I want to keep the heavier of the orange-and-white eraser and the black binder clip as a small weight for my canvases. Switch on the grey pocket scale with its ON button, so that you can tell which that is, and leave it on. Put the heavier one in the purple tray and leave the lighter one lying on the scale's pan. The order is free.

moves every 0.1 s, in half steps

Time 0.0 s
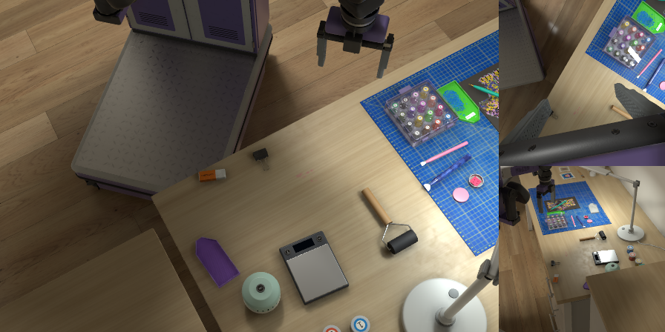C564 R535772438500600500596500472110e476708499

R498498502
Re504518501
R498498500e505538503
Re508552500
Re510558494
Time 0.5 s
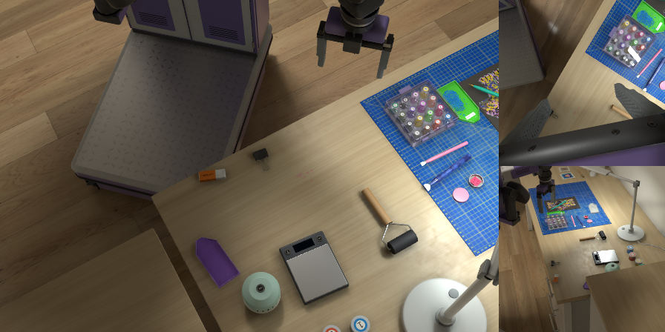C564 R535772438500600500596500472110e477714500

Re508556490
Re507552487
R498496502e505552487
hold
hold
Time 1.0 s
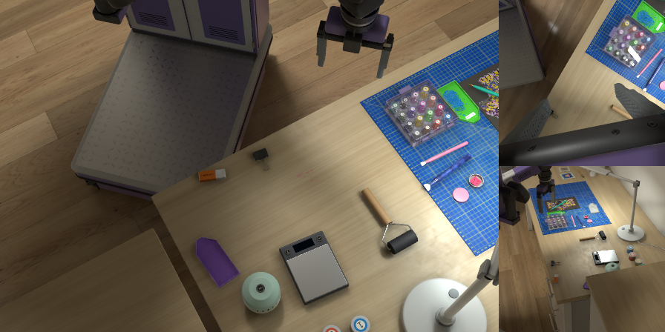C564 R535772438500600500596500472110e479727497

hold
R496510483498500500460
R492522461496498501460e504530474
R489536440493496503460e505518468
R486544425491496502460e504496470
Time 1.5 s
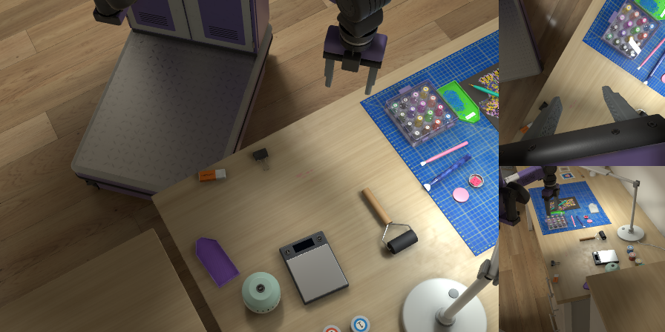C564 R534778428499600496596500473060e479731493

R485546421491496502460e503498466
R482550416491496502460
R482548414489496502469
R484548415489494502500
R484548415489494502500
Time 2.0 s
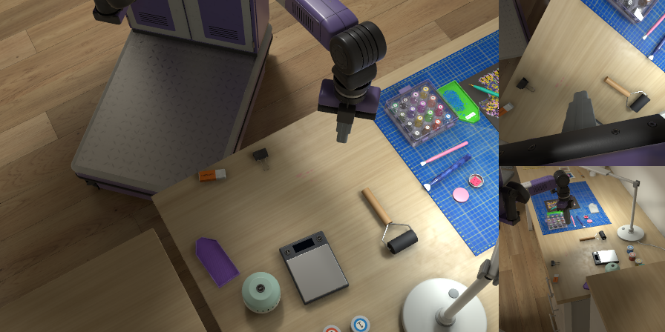C564 R530792405496599488597501478000e480735481

R482546412490496500500
R484546413490496500500
R484546415489496502500
R484548415489496502500
R485552419490496500500
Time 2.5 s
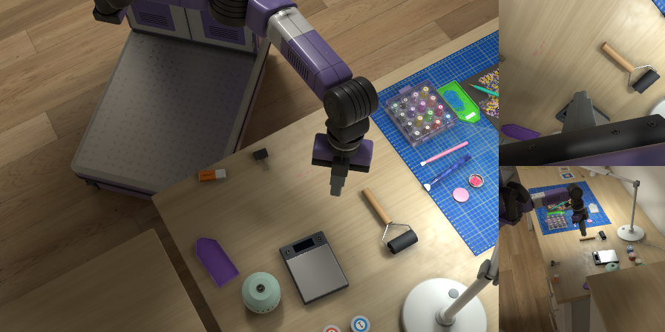C564 R526806381495598479598501481000e478743465

R486552423490496500500
R486548431492496500500
R489536448494496501500
R493526468
R498510483496498499500
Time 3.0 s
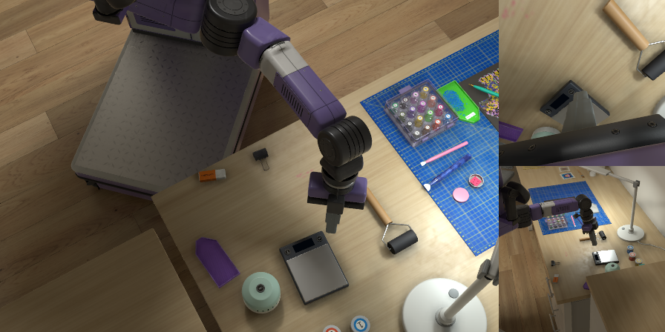C564 R523818366495596474599501484000e474748452

R497500495
hold
hold
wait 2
R500494502
hold
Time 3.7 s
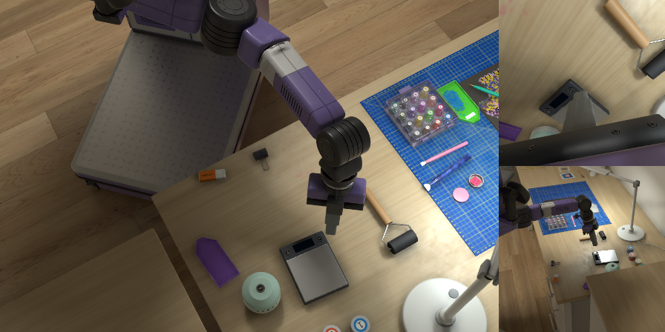C564 R523817366496596473599500485000e474749452

hold
R498496502
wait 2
R483502492
R469508485
R469512485
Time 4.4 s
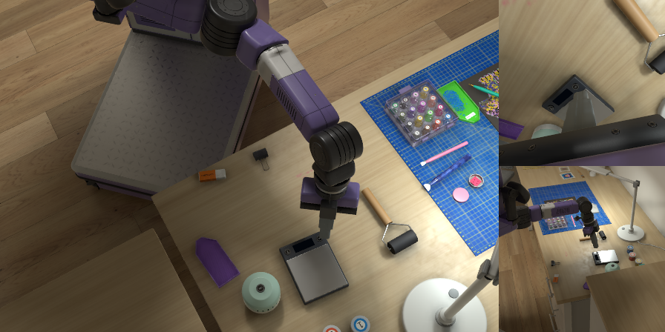C564 R519819364496596473599500485000e474750453

R477516491
R487516495
R492516498
R498516500
R498516500
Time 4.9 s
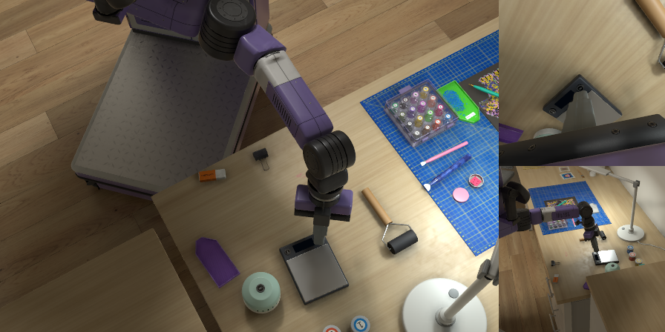C564 R517824363496596473599500485000e473753452

R498516502
R498514502
R500508502
hold
R500500500
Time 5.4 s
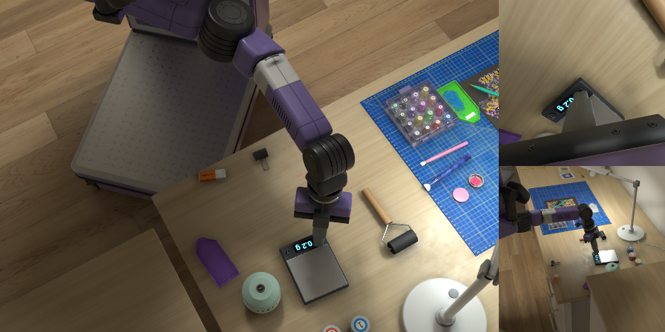C564 R517827363495596473599500485000e472754452

hold
R500496500
R498476502500504498500
R495456505502508498540
R481444514509516498540
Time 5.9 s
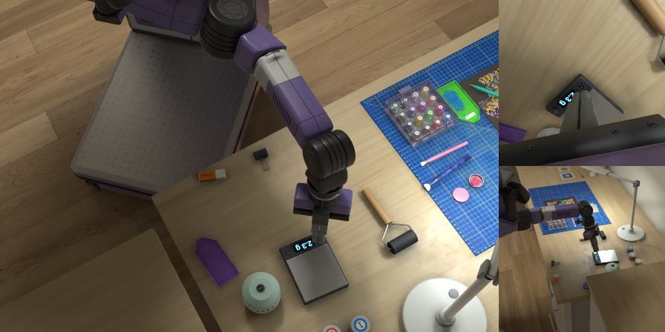C564 R516821364495597475598500480012e473752453

R466446525513526497540
R455464535513530495521
R448486540515532495500
R446496541515532495500
R446498541515532495500
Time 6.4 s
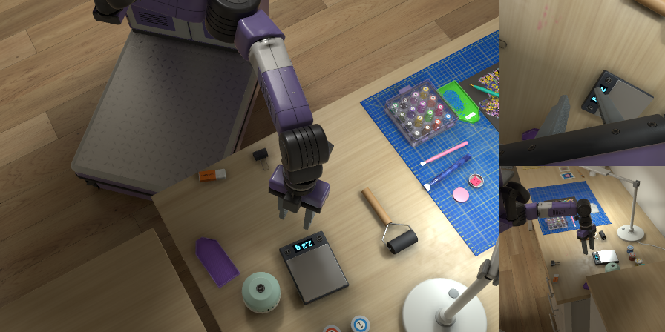C564 R503815373495599489588499453044e476747459

R445498543514534493500e507502526
R446498541514534493500e505502526
R446498541512532490500e505500524
R446496541512532490500
R446496541512532490500
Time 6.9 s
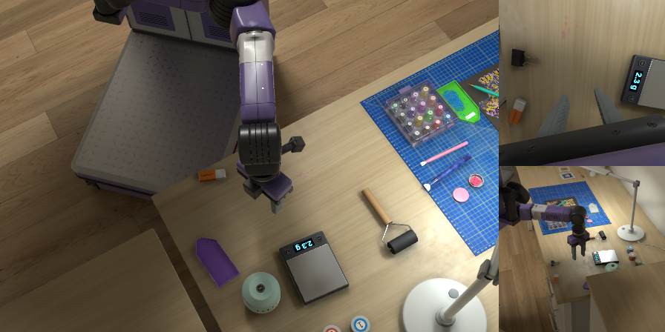C564 R489815384503600502570499428044e477747467

R448498540513532488500
R448498540511532488500
R446498541509532488500
R446498541509532488500
R446498541509532488500
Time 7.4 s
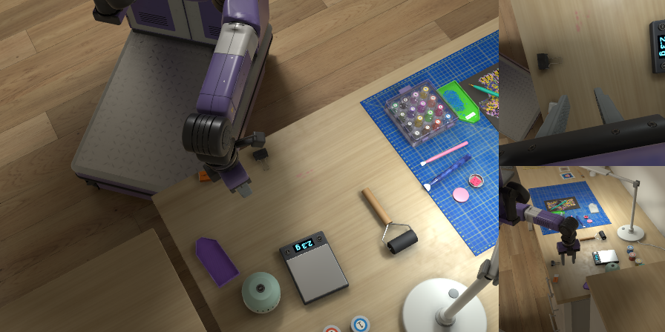C564 R474815395517598508544500410044e478745473

R448502542507532487500
R448508540505532487500
R451512538505532487500
R453516535505528487500
R463514527502522490500
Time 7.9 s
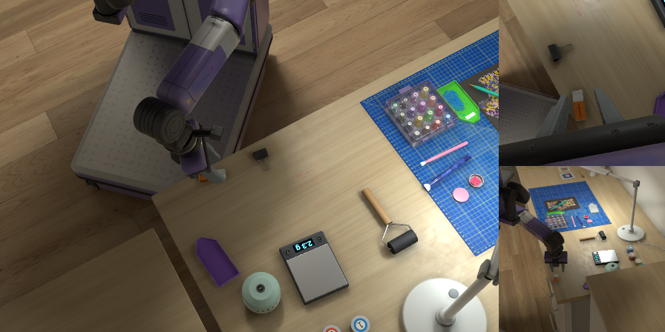C564 R461819405531595505517500401044e479743476

R475510519501514494500
R487506512501506496500
hold
hold
hold
hold
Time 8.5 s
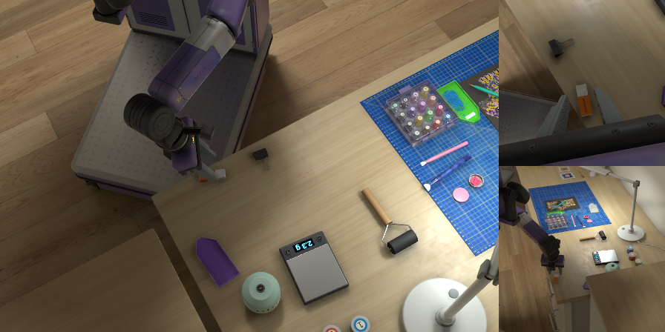C564 R459820407534594504513500401044e479744477

hold
R498498500
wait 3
R498514502500502500500
R496530501
R496532501500502500500
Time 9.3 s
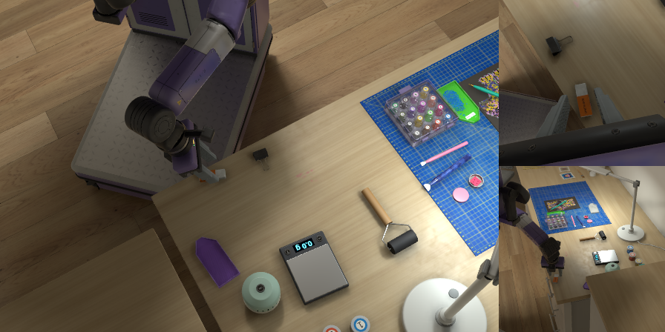C564 R459824407534594504512500401044e478746476

R498526502500502500500
R500522502
R498518502
R498510502
hold
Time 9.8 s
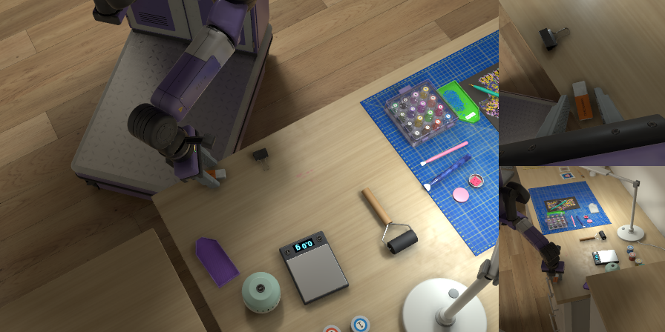C564 R459830407534594504511500401044e478749476

hold
R498496500500500500469
hold
hold
hold
hold
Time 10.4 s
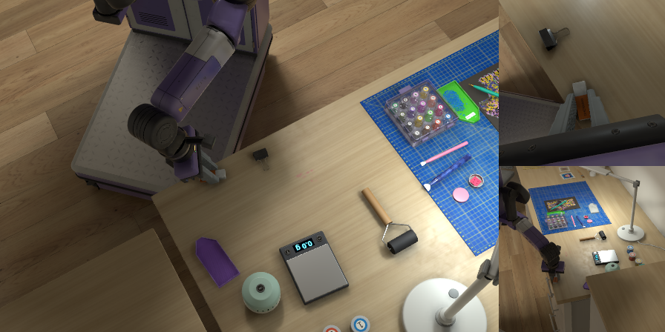C564 R459830407534594504511500401021e478749476

hold
hold
R500498502500500500490
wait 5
R498474500500502500500
R500450498500508500500
R518434485500516500500
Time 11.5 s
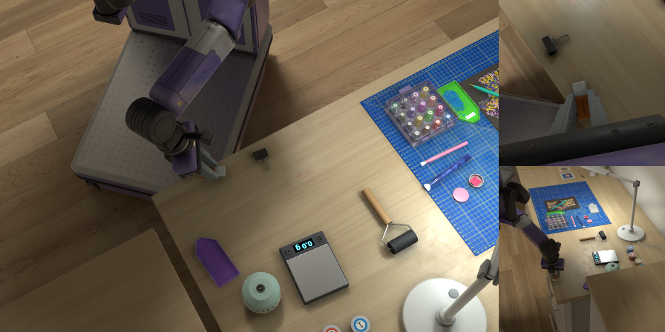C564 R459823406534594502507500400021e478746477

R533432470500526500500
R548452457500532500500
R558478449500534500500
R561494444498536500500
R562498442498538500500
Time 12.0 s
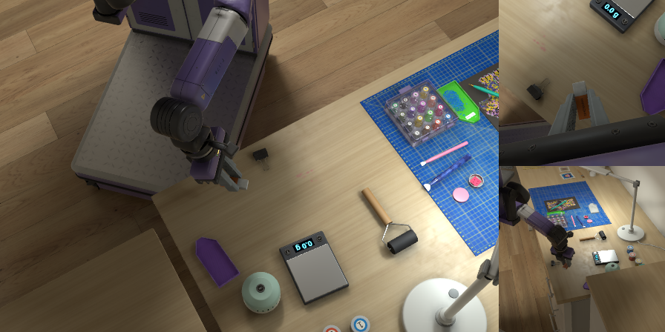C564 R474815393532594492476500403021e480735477

R562498442498538498500
R563496444498536498500
R563496444498536500500
R563496444498538500500
R562498442498538500500
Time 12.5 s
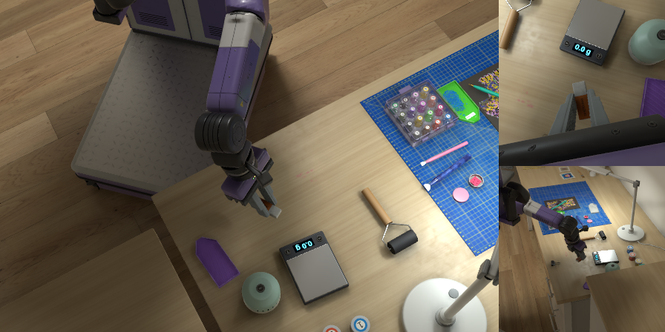C564 R492815377528594481444500417021e480733474

R562498442498536500500
R561498444498536500500
R561498444498538498500
R563500444500538498500
R561502444500536500500
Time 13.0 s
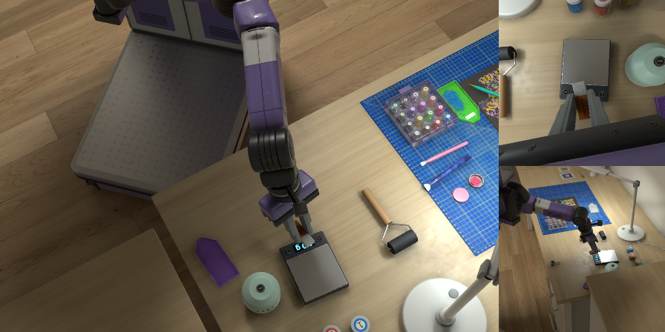C564 R510816362520594473419500441021e478735464

R559504445498534500500
R553510452498532498500
R541510464498526498500
R526510477500518500500
R513504488
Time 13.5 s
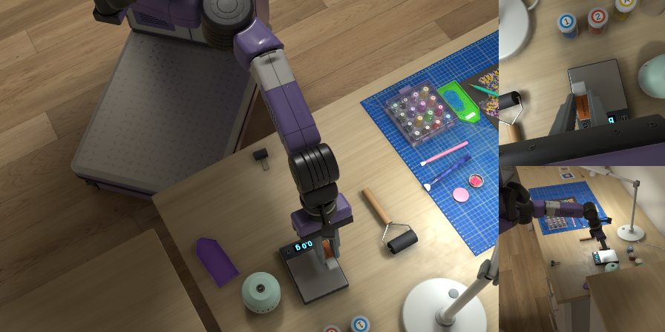C564 R521819351512594469408499462021e474740448

R503500497500502498500
hold
hold
R498510502
R498522502
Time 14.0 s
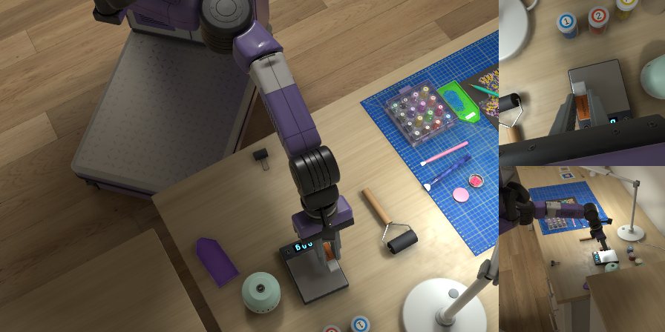C564 R521821351513594469407500462021e473741447

R499526504
R499520504
R500510502
R498504500500500500511
hold
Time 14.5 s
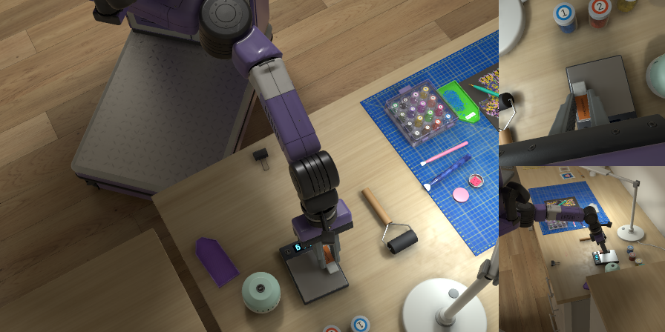C564 R522825351513594469408500462029e473744446

hold
R500496502
hold
hold
R497474505
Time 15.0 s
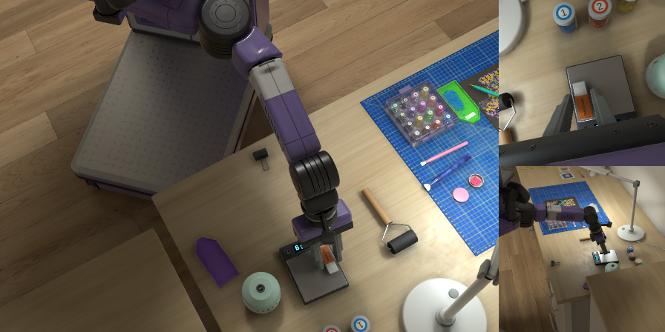C564 R521825352513594469408500462032e473744446

R491452514500500500522
R478448544
R461460573502502500500
R453478594503502503500
R448492599503502503500
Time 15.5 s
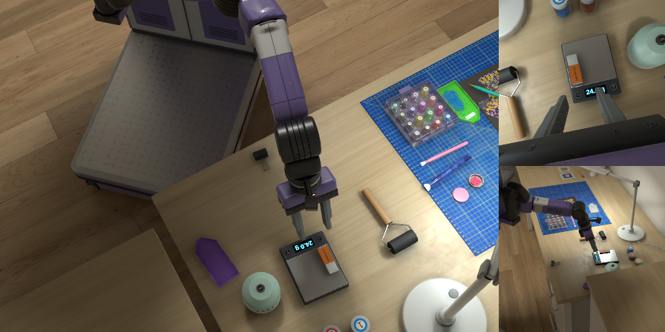C564 R513815368513595470407501463054e479736466

R448498599e510496605
R448498599503502503500
R447500601
R447500601503502503500
R448500599503502503500
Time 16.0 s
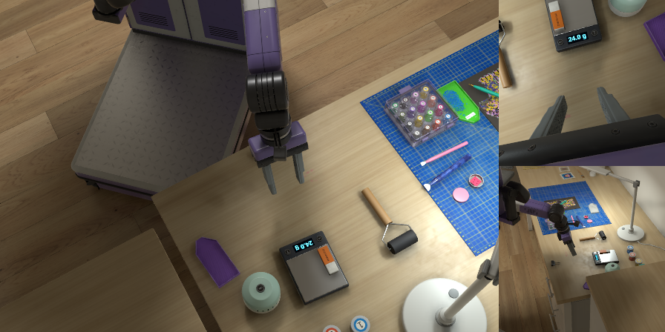C564 R499815395511595472407501464054e479734494

R448504599503502503500
R448512595503502503500
R452516588503502503500
R465518568
R476516544
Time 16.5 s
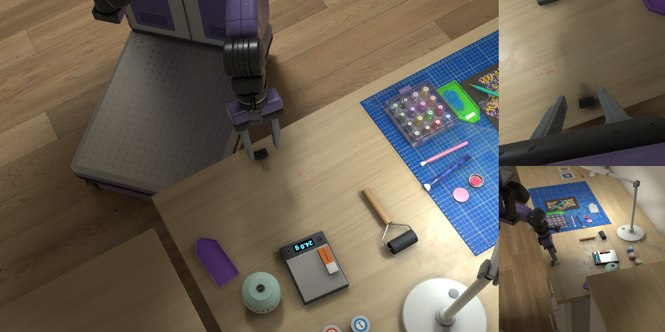C564 R488819417510596473406500465054e473733516

R487510522502500500500
R496502507502500500500
R498498502
hold
R498500500
R498512500500504500500
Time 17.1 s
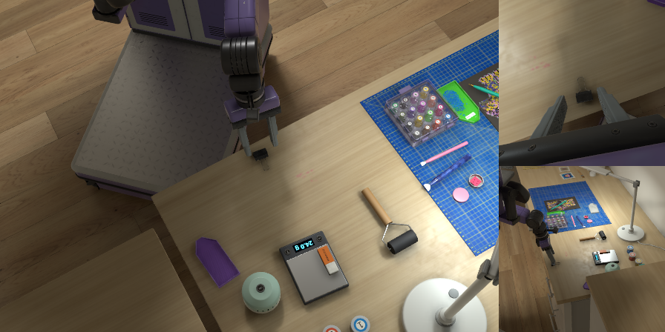C564 R487821418510596474406500465054e472734518

R496524499500506500500
R494526499500504500500
R496524499
R498520502500502500500
R498516502
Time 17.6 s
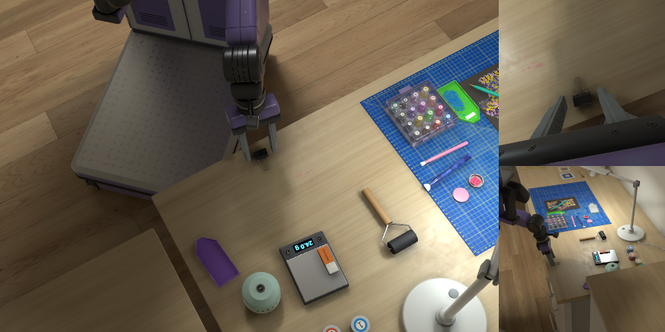C564 R486827418508596474405500469054e472738517

R498508502
hold
hold
R500498500500500500469
hold
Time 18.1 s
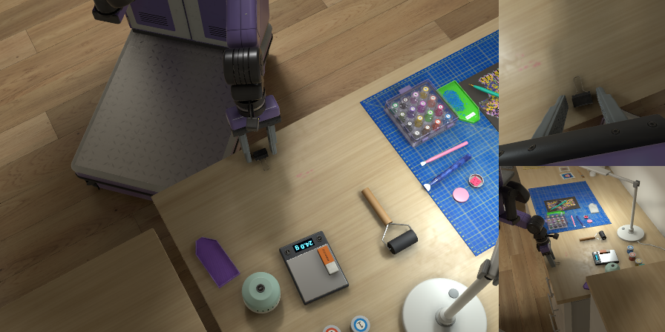C564 R486829418508596474405500469039e472739517

hold
hold
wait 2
R498474500
R499448494
R508434471500504498500
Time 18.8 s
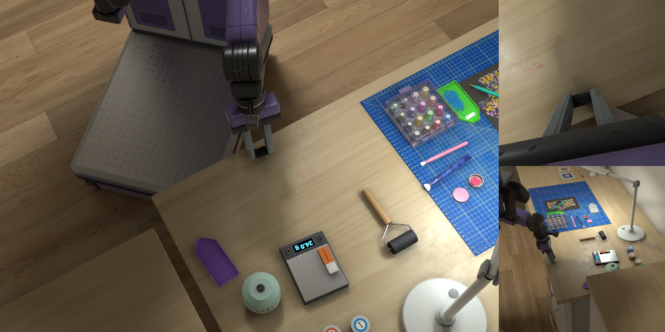C564 R486824417508596474405500469031e472736517

R516436444500506500500
R524458419500508500500
R527482404500508500500
R531494398498508500500
R531496398498508498500
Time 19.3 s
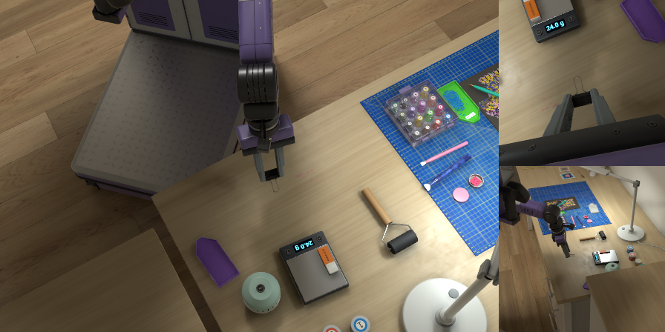C564 R493815395506596474403499475031e479732496

R531496398498508498500
R531498396498508498500
R533498399498508500500
R533498399498506498500
R532500403500506498500
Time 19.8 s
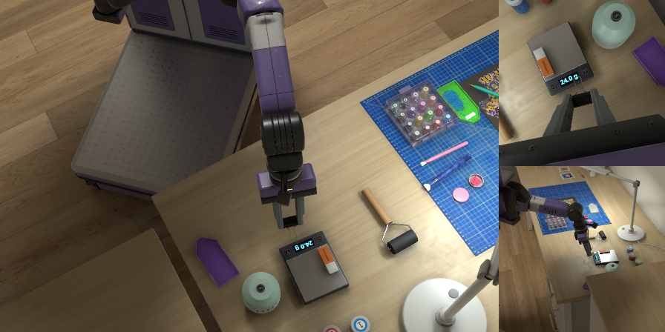C564 R503815367504596473402499483031e479735467

R528504410500506498500
R521504431498506498500
R516504454498504498500
R509500477
hold
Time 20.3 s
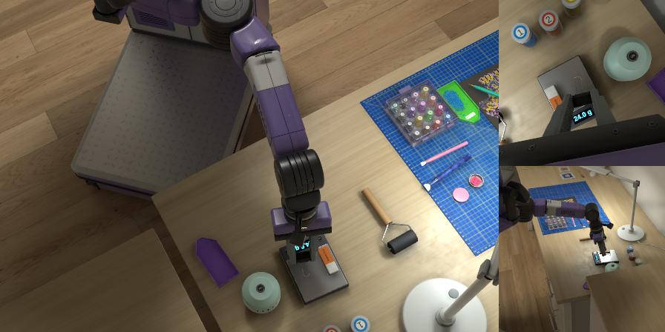C564 R508817351503596473401500487031e474737447

hold
hold
hold
R500510502
R502520502
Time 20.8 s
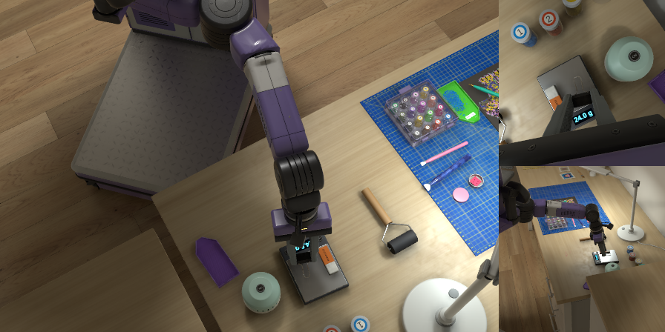C564 R508818351503596473401500487031e474738447

R500522502
R500518502
R500518502
R500516502
R500510502
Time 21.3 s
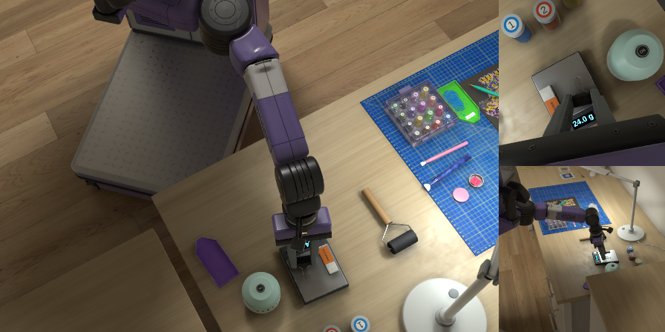C564 R508824351503596473401500487031e473741446

R500502500500500500511
hold
hold
R498496502
hold
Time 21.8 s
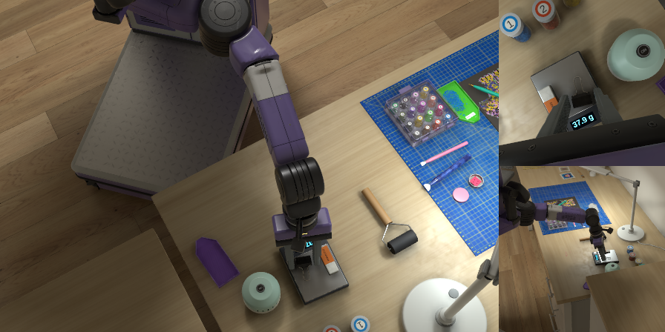C564 R508824351503596473401500487042e473742446

hold
hold
hold
hold
hold
hold
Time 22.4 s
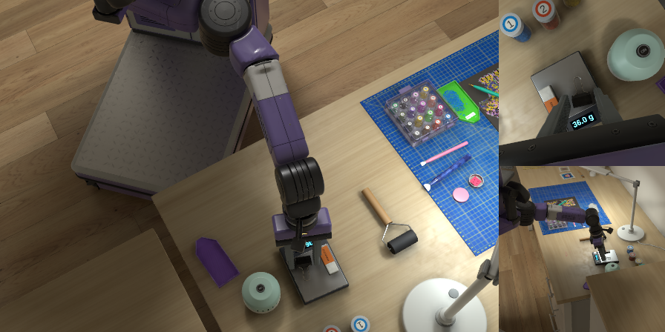C564 R508824351503596473401500487042e473742446

R500478502
R504460501498498500500
R520460502496488499500
R538474502494478499490
R549486502492474498500
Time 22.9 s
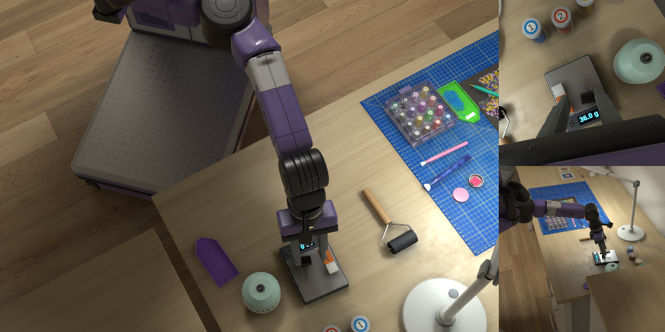C564 R513818351506596471402500478042e474738448

R547496502492476498500
R536500504495480497500
R522498501497486497500
R510496502
R502496500
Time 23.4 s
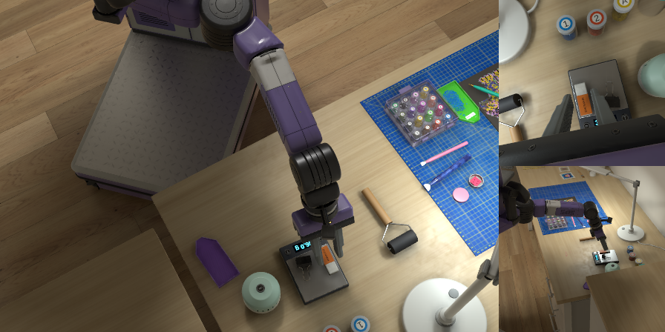C564 R521818351512594468407500463032e474739447

hold
hold
R498510502500498500500
R498522502
R498524500
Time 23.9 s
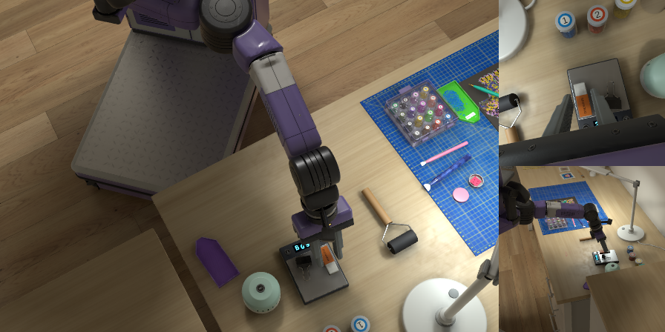C564 R521821351513594469407500463032e473740447

R500520500
R500518502
R500514502
R500508502
hold
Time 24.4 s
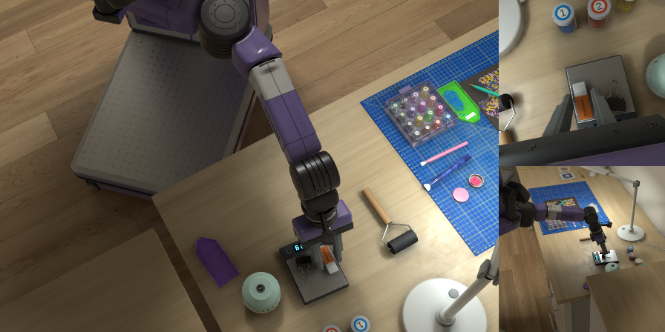C564 R522825351513594469407500463032e472743446

hold
R498496502500500500481
hold
hold
hold
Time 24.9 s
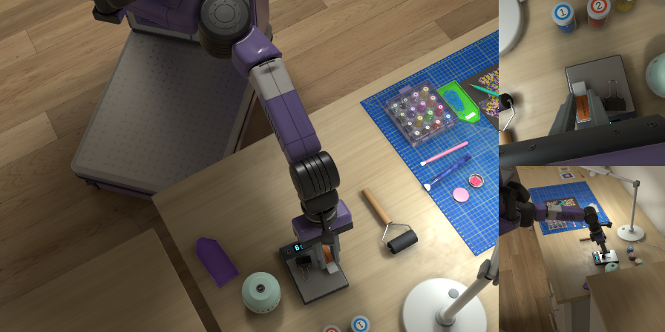C564 R521825351513594469407500463021e472743446

hold
hold
R498474500500500500490
R494452501500498500500
R473438502500496500500
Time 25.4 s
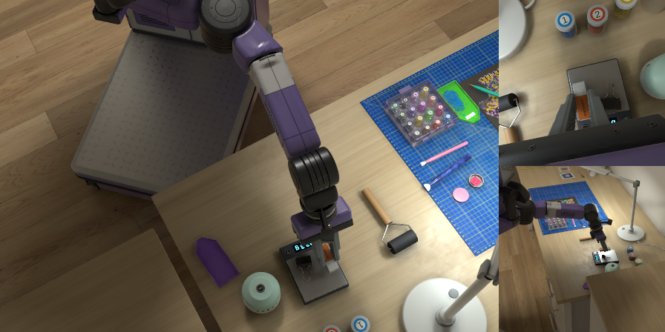C564 R520819351513594469408500462021e473740447

R448438503500494500500e517466536
R425454504500492500500
R409478505500490500500
R401492505500490500500
R401496503500490502500
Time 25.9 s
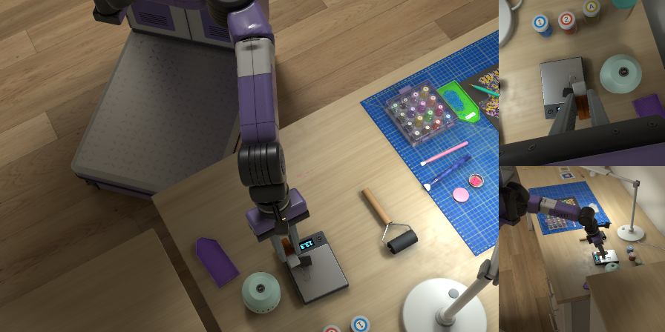C564 R498812352517594470411501454021e477732456

R401498505500490502500
R401500505500490500500
R403510505502490500500
R405520504502490502500
R414532502500492502500
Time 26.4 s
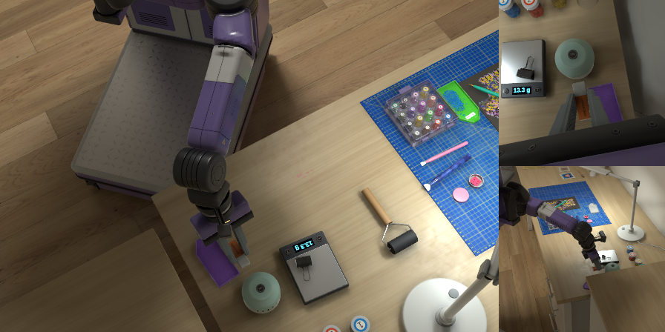C564 R472815353519594471416500446021e476731454

R428542503500494500500
R448538503500496500500
R467528503500496500500
R483514502
hold
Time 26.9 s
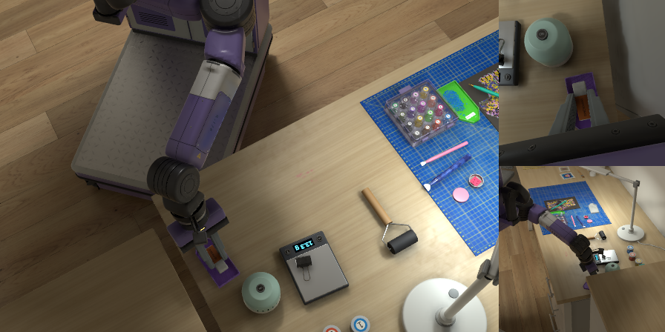C564 R462823353520594472418500443021e475736450

hold
hold
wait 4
R500510500
R500524500
R498526502
